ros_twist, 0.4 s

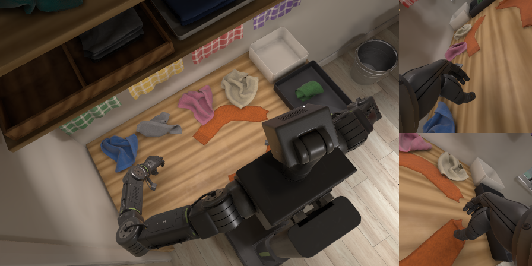R 307 -208 886, 5 5 -100, 86 -52 2, 49, tips 12 9 104, 18 70 105, 3 70 106, -10 70 102, -23 72 92. L 435 333 932, 0 0 -100, -50 86 -1, 28, tips 13 -19 104, 18 -60 105, 4 -59 105, -11 -60 102, -23 -62 92. Base. Camera -42 253 2288, 36 -11 -93, -51 -85 -10

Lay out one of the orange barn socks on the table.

right_twist: {linear: {x: -0.007, y: -0.017, z: -0.023}, angular: {x: -0.06, y: 0.11, z: -0.25}}
right_gripper: {position: 0.049}
right_thumb: {thumb_x: 0.000, thumb_y: 0.000, thumb_z: 0.000}
right_index: {index_x: 0.000, index_y: 0.000, index_z: 0.000}
right_middle: {middle_x: 0.000, middle_y: 0.000, middle_z: 0.000}
right_ring: {ring_x: 0.000, ring_y: 0.000, ring_z: 0.000}
right_little: {little_x: 0.000, little_y: 0.000, little_z: 0.000}
left_twist: {linear: {x: -0.001, y: 0.000, z: 0.001}, angular: {x: 0.00, y: 0.00, z: 0.00}}
left_gripper: {position: 0.028}
left_thumb: {thumb_x: 0.000, thumb_y: 0.000, thumb_z: 0.000}
left_index: {index_x: 0.000, index_y: 0.000, index_z: 0.000}
left_middle: {middle_x: 0.000, middle_y: 0.000, middle_z: 0.000}
left_ring: {ring_x: 0.000, ring_y: 0.000, ring_z: 0.000}
left_little: {little_x: 0.000, little_y: 0.000, little_z: 0.000}
cmd_vel: {linear: {x: 0.000, y: 0.000}, angular: {z: 0.000}}
